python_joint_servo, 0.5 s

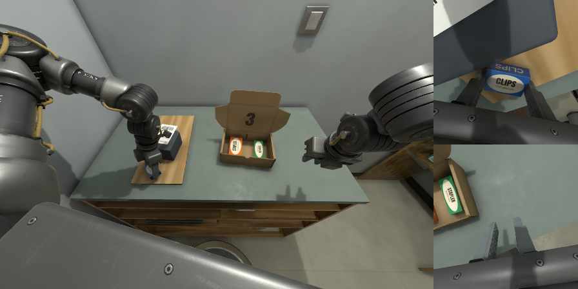R joints 123 30 -113 138 -71 -6 15, 460 -212 146, 37 0 -93, 0 -100 0, 27. L joints 112 44 -128 132 -73 8 -43, 355 345 32, -20 14 -97, -57 -82 0, 61. Torso joints 718. Base. Head 14 49. Camera 126 19 531, 63 16 -76, 25 -97 0
right.servo_j([2.149, 0.531, -1.979, 2.406, -1.241, -0.109, 0.256])
right.gripper.move(0.027)
left.servo_j([1.960, 0.766, -2.231, 2.298, -1.272, 0.147, -0.756])
left.gripper.move(0.061)
torso.move(0.718)
base.move(0.000, 0.000, 0.000)
head.move(0.248, 0.859)

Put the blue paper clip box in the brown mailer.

right.servo_j([2.146, 0.536, -1.980, 2.401, -1.239, -0.110, 0.246])
left.servo_j([2.032, 0.698, -2.180, 2.277, -1.242, 0.298, -0.505])
left.gripper.move(0.057)
head.move(0.246, 0.859)
